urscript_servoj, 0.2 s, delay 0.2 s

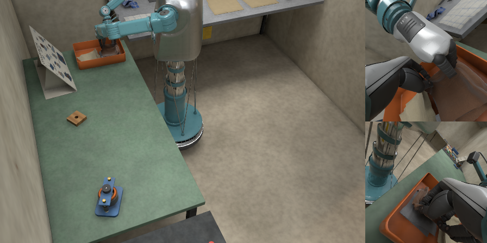R joints 69 28 -91 71 112 -62 -86, 439 -98 64, 0 1 -100, -43 90 0, 0, tips 14 33 124, 21 47 124, 4 50 126. L joints 80 4 -114 62 91 -25 -4, 507 -68 65, 0 1 -100, -43 90 1, 0, tips 17 -43 124, 22 -57 124, 4 -47 125. Torso joints 397. Base. Camera -96 1939 1512, 1 -68 -73, -100 -5 3
servoj([1.1979, 0.4888, -1.5893, 1.2421, 1.9566, -1.0836, -1.4962]) # right
rq_move(254) # right
set_thumb([0.014, 0.033, 0.124]) # right
set_index([0.021, 0.047, 0.124]) # right
set_middle([0.004, 0.050, 0.126]) # right
servoj([1.3956, 0.0655, -1.9919, 1.0903, 1.5963, -0.4366, -0.0776]) # left
rq_move(255) # left
set_thumb([0.017, -0.043, 0.124]) # left
set_index([0.022, -0.057, 0.124]) # left
set_middle([0.004, -0.047, 0.125]) # left
set_torso([0.397])
set_base([0.000, 0.000, 0.0000])

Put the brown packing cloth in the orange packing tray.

servoj([1.1718, 0.4878, -1.5734, 1.1698, 1.9672, -1.1059, -1.5706]) # right
rq_move(255) # right
set_thumb([0.023, 0.083, 0.095]) # right
set_index([0.016, 0.015, 0.103]) # right
set_middle([0.006, 0.030, 0.114]) # right
servoj([1.3303, -0.0086, -1.9442, 0.9443, 1.6489, -0.4594, -0.1948]) # left
set_thumb([0.023, -0.088, 0.092]) # left
set_index([0.019, -0.029, 0.109]) # left
set_middle([0.006, -0.030, 0.114]) # left
